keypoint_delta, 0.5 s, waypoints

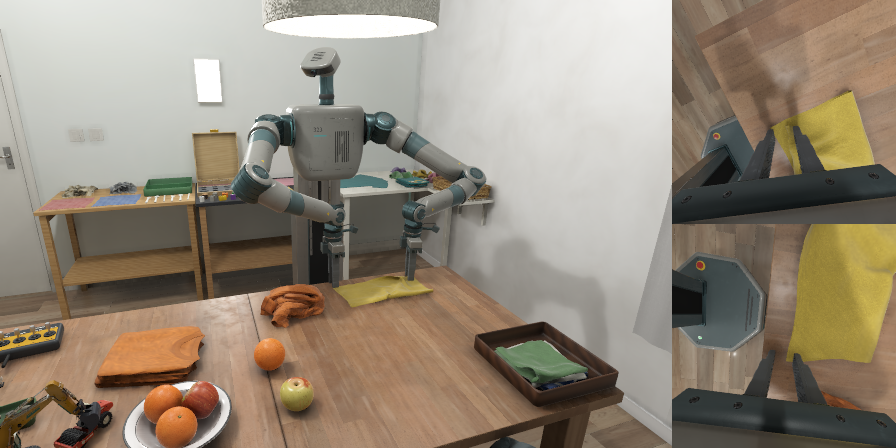R -6 693 1396, 1 100 -4, 29 -4 -95, 33. L 289 694 1461, -1 100 2, 5 2 -100, 34. Base. Camera 712, 0 32 95, 100 0 0

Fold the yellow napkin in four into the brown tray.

R493500516499499507499502507 L491500533500499501501499501 B500500500
